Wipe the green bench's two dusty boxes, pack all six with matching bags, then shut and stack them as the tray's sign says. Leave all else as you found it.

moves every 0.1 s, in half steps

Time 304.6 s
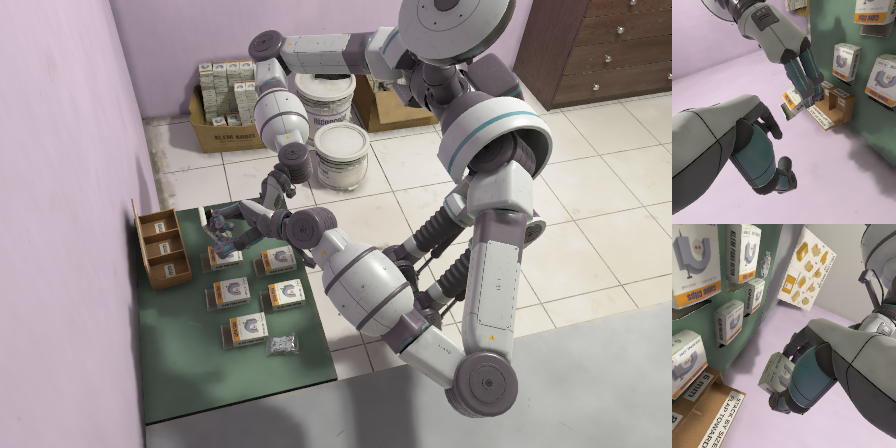C548 R438765481407519470530500405062t522516653i530598655m506598655e457740633 L436743455409531472527492404021t524471633i525413635m509446593e573748372

R501498496
hold
hold
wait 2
R498502500
R498502500500500502500
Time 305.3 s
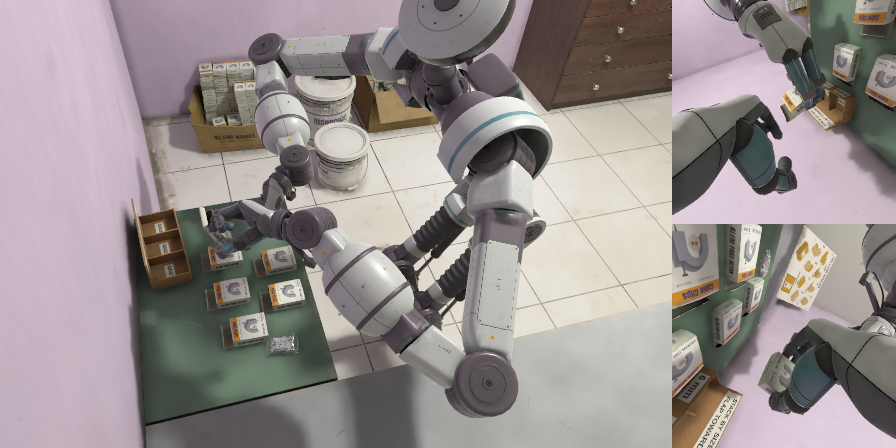C548 R438765480406518470530500405062t522516653i530598655m506598655e457740632 L436743455409531472527492404021t524471633i525413635m509446593e573748372

hold
hold
R494500523 L525520483503502483500t500502500i500498500
R487500547e520480551 L553542466507504464500t500505500i499495500
R483500560 L576558449512504447500t499508506i498492506
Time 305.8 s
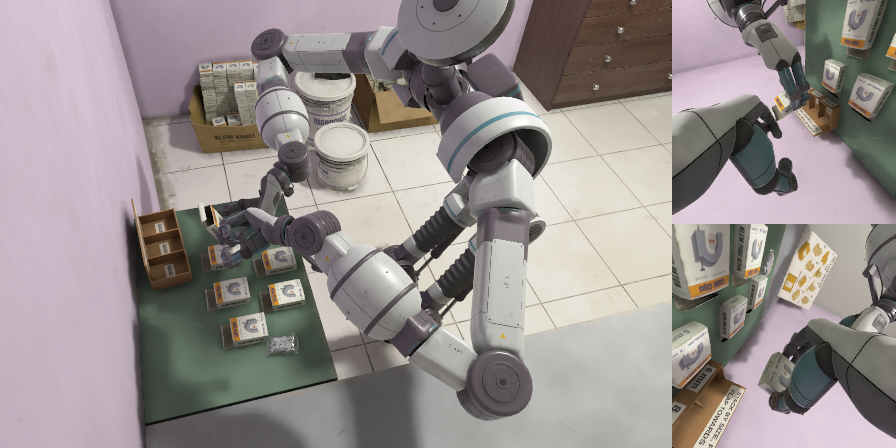C548 R436765486406517470530500405062t522516653i530598655m506598655e459739637 L443749451414545475524491403026t524474633i525409635m509446593e577742369

R488498553 L585570443515504438500t497510511i498492510
R492502532 L588578437516506432500t497510515i498493513
R496502511 L588580437518506432500t497506510i499497509
L586580437518506432500t499503506i499496506
L586584437517506430500
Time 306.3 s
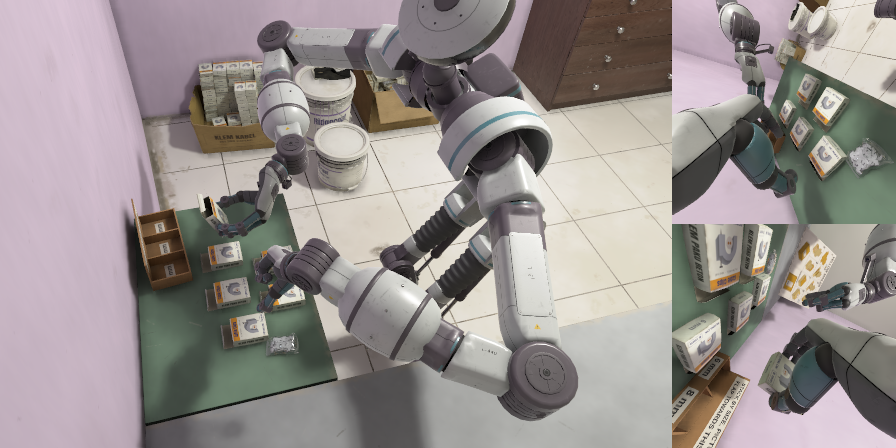C548 R435765492406517470531500405062t522516653i530598655m506598655e463737645 L467770436451586487515494401043t521486650i522399651m509446593e591729365

L588584437517506430500t500502501
L584582439516506432500t501500500
L574572448513504441500
L557558459511504451500t499500500e488510502
L534536475507502470500
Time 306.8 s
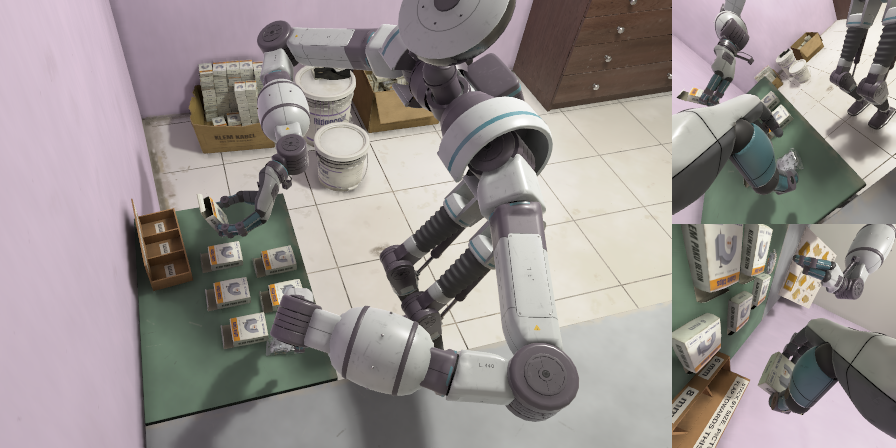C548 R435765492406517470530500405062t522516653i530598655m506598655e463737645 L487788424497600500509501400044t521486650i522398652m509446593e593730365

hold
hold
hold
hold
R505500475 L502538500
